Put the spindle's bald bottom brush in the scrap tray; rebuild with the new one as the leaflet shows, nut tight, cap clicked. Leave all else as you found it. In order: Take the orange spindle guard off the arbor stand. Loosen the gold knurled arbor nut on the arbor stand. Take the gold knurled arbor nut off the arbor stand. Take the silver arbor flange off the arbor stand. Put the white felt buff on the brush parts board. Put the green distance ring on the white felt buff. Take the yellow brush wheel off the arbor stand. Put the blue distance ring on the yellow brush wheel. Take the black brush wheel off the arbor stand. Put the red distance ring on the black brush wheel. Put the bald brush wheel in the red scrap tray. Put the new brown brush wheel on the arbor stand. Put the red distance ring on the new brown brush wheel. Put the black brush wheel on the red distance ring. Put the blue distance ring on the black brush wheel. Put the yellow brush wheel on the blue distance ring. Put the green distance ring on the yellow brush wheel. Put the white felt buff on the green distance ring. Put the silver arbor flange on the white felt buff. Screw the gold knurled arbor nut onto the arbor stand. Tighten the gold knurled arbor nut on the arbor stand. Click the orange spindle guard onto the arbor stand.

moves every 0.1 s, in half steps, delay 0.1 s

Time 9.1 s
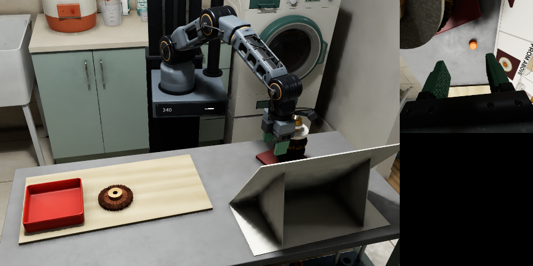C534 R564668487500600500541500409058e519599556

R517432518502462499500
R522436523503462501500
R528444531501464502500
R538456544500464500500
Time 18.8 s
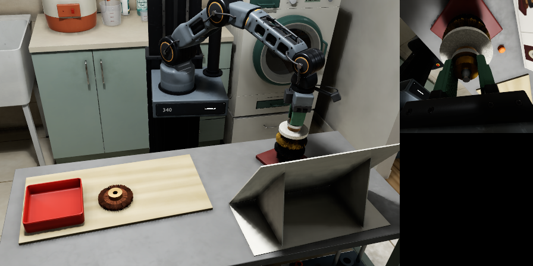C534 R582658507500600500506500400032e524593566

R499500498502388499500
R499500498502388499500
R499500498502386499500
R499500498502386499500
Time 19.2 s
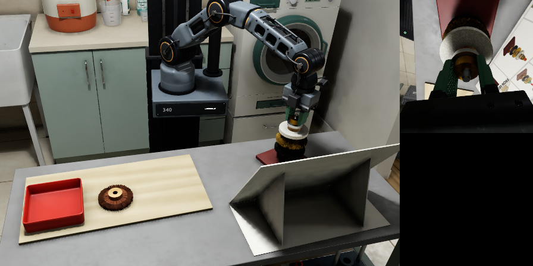C534 R582658507500600499578500438032e524593566

R497500499502386499500
R497500499502386499500
R497500499502388499500
R497500499503388501500
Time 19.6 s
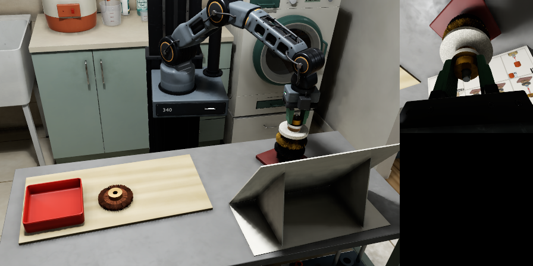C534 R582658507500600499599500517032e524593567

R497500499503388501500
R497500499502386499500
R497500499500386500500
R497500499500386500500
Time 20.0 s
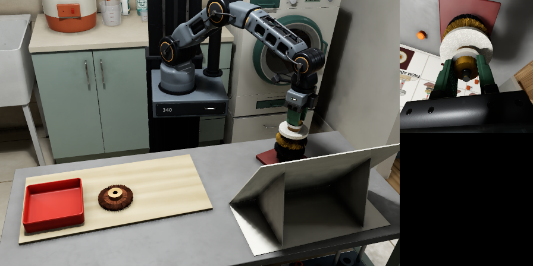C534 R582658507500600500554500584032e524593566

R497500499501388502500
R497500499501388502500
R497500499502388499500
R497500499500386500500
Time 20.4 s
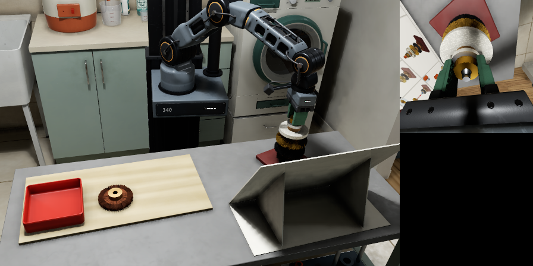C534 R582658507500600500474500597032e524593566

R497500499500386500500
R497500499501386502500
R496500497500388500500
R496500497500388500500
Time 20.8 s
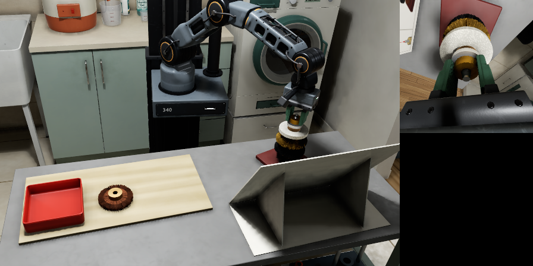C534 R582658507500600500411500546032e524593567

R496500497500386500500
R496500497500412500500
R499500498501456502500
hold
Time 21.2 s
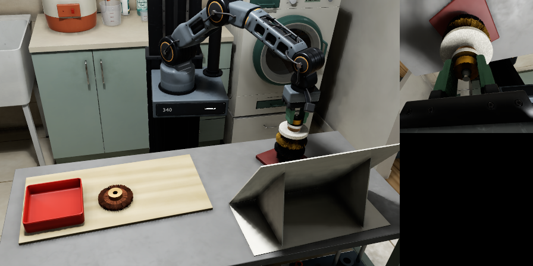C534 R582658507500600500402500478032e524593567

hold
R499500498500500500513
hold
hold
hold
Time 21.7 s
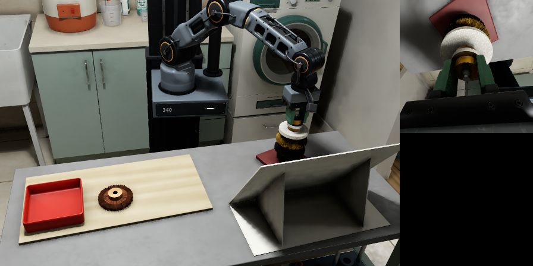C534 R582658507500600500403500476032e524593567

hold
hold
R498500501500508500500
R500500500500548500500
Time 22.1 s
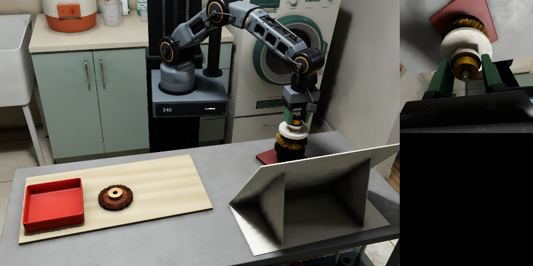C534 R582658507500600500403500478045e524593566

R500498500500590500500
R500498500500608500500
R500500500500612500500
R500500500501614502500
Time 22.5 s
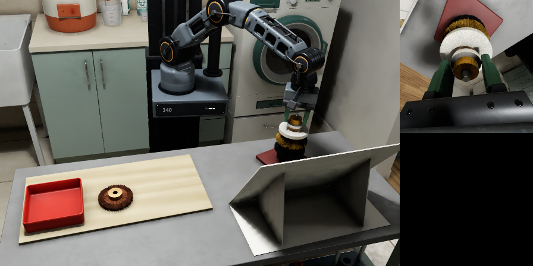C534 R582658507500600500408500539045e524593566

R500500500501612502500
R500500500500612500500
R498500501500614500500
R498500501500614500500
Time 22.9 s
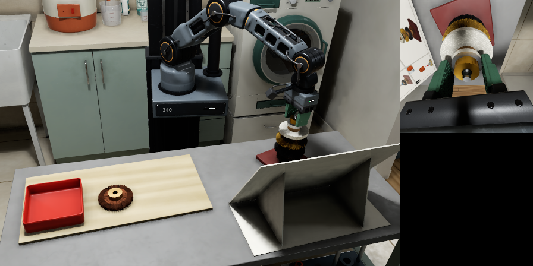C534 R582658507500600500467500594045e524593566

R500500500500612500500
R500500500500612500500
R500500500501614502500
R500500500501614502500
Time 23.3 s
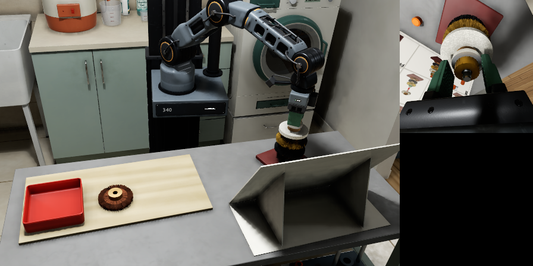C534 R582658507500600500548500588045e524593566

R500500500498612501500
R500500500498612501500
R500500500500614500500
R500500500500614500500
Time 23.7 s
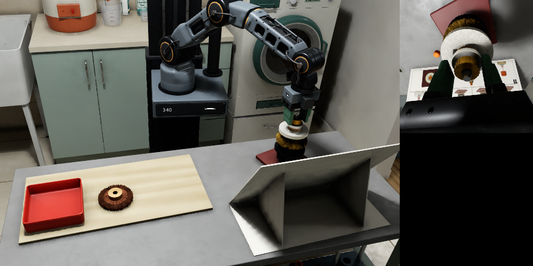C534 R582658507500600500597500524045e524593566

R499500498500614500500
R500500500500614500500
R500500500500612500500
R498500501500612500500
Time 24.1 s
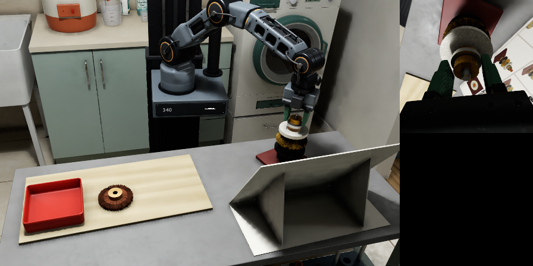C534 R582658507500600500583500444045e524593566

R498500501500614500500
R500500500500614500500
R502498499498612501500
R500498500498612501500
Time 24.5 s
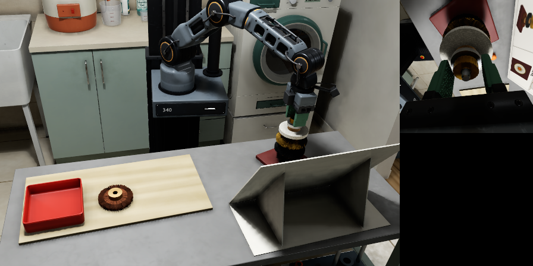C534 R582658507500600500514500401045e524593566

R500500500500606500500
R500500500500568500500
hold
R500500500500504500500
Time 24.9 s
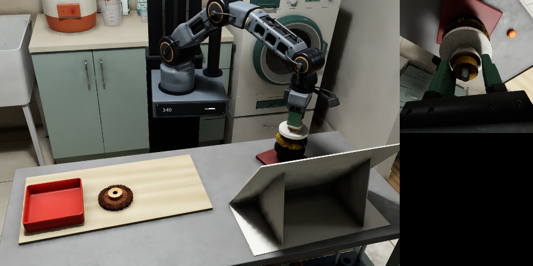C534 R582658507500600500454500411045e524593566

hold
R498500501500500500460
R498500501500498500460
R500500500500498500460
R502500499500500500500
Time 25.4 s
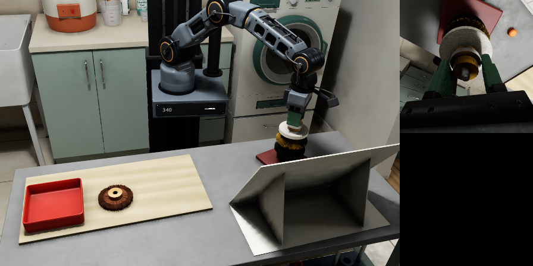C534 R581658507500600500454500411045e524593567

R500500500
R498500501500500500462
hold
hold
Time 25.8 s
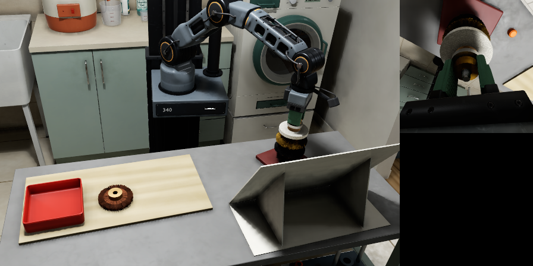C534 R582658507500600500454500411032e524593566

R499500498500492500500
R499500498500454500500
R499500498500412500500
R499500498500390500500
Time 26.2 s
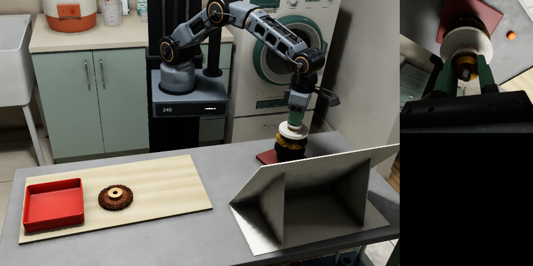C534 R582658507500600500467500406032e524593566

R499500498500386500500
R499500498502386499500
R497500499502386499500
R497500499502386499500
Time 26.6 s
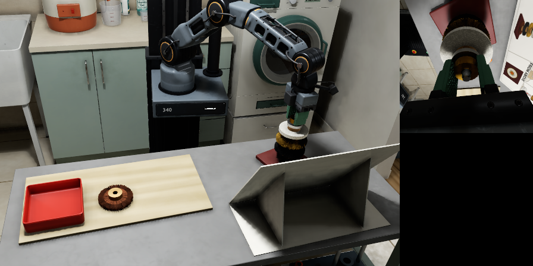C534 R582658507500600500546500411032e524593566

R497500499502386499500
R497500499502386499500
R497500499502386499500
R497500499502384499500
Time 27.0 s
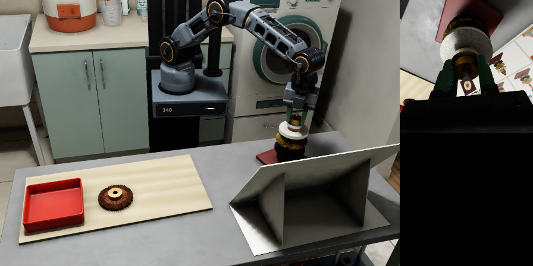C534 R582658507500600500597500474032e524593567

R497500499502384499500
R497500499502386499500
R497500499503386501500
R497500499503386501500
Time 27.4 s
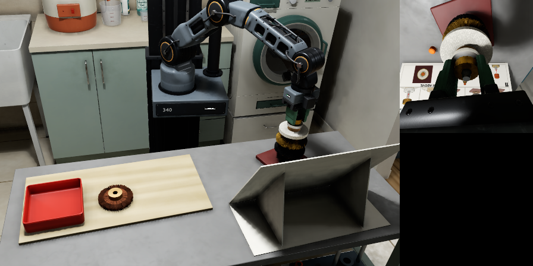C534 R582658507500600499584500555032e524593567

R497500499502386499500
R497500499500386500500
R497500499500386500500
R497500499502386499500
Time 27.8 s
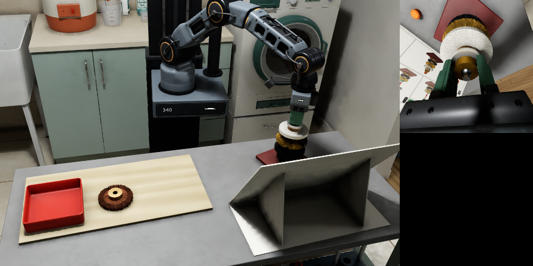C534 R582658507500600500516500599032e524593567

R497500499500386500500
R497500499500386500500
R497500499501384502500
R497500499500384500500
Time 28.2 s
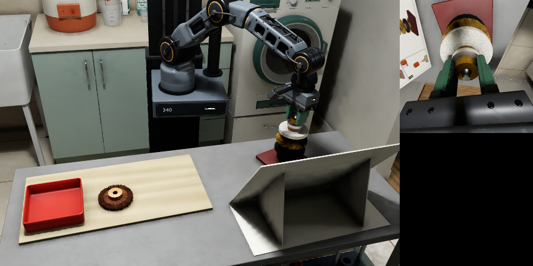C534 R582658507500600500430500572032e524593567

R497500499500386500500
R497500499501388502500
R497500499500394500500
R497500499500432500500
